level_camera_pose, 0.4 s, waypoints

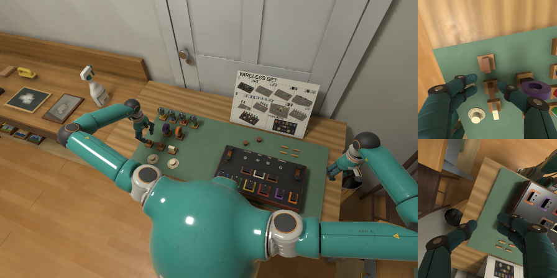R 446 901 415, 0 100 0, -99 0 -11, 34, tips 0 -26 145, 12 25 146, -12 25 147. L -412 1009 730, 1 100 0, 56 0 83, 34, tips 0 26 145, 12 -25 147, -12 -25 146. Base. Camera 1118, -7 82 56, 100 8 0
R612725354500600500401500489034t500500500i500500500m500500500 L397752432501600500556500583034t500500500i500500500m500500500 B500500500

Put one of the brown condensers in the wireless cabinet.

L392759434501600500536499593034t500501500
